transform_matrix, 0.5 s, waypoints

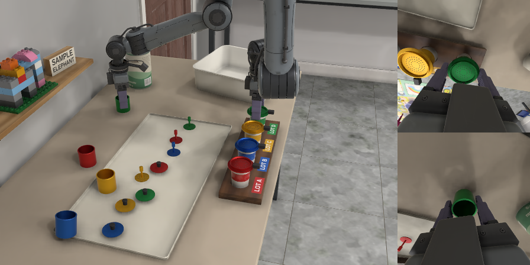R 422 -307 36, 0 0 -100, 13 -99 0, 56. L -30 -84 87, -1 0 -100, -37 -93 0, 72. Base. Camera 325 1236 830, -10 -85 -52, -99 12 -1
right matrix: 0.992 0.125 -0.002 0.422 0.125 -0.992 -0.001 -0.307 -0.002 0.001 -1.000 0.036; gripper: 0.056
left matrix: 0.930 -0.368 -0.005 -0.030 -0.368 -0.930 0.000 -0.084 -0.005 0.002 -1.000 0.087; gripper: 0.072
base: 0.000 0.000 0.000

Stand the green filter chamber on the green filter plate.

right matrix: 0.991 0.135 0.001 0.421 0.135 -0.991 -0.005 -0.307 0.000 0.005 -1.000 0.039; gripper: 0.044
left matrix: 0.930 -0.369 -0.005 -0.030 -0.369 -0.930 -0.001 -0.084 -0.004 0.003 -1.000 0.092; gripper: 0.084
